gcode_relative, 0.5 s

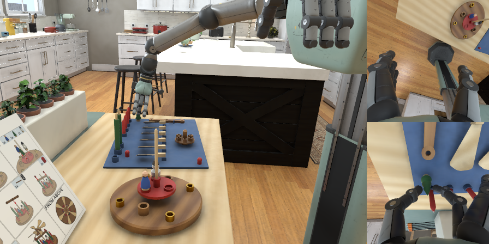R 513 -672 61, 23 2 -97, 13 99 5, 21, tips 0 -20 144, 23 102 129, 0 18 146, -23 102 129. L 418 299 479, 0 0 -100, 0 -100 0, 126, tips 0 76 145, 23 -74 147, 0 -74 147, -23 -74 147. Base. Camera 683 680 493, -26 -90 -34, -96 27 3

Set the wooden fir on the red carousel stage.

T1 G91 G1 X0.1 Y-1.4 Z-2.5 A0.0 B0.0 C0.0 S16.7
T1 M100 (thumb) 0.0 4.6 0.0
T1 M100 (middle) 0.0 -4.4 -0.1
